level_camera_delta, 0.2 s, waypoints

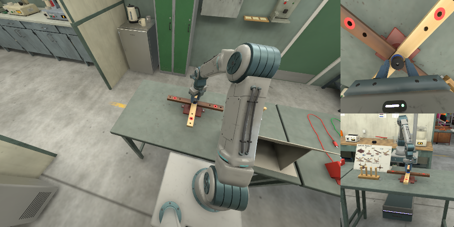R 182 619 558, 0 100 0, 87 0 49, 44. Base. Camera 728, 0 82 58, 100 0 0

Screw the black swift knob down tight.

R500500500500447500500 B500500500
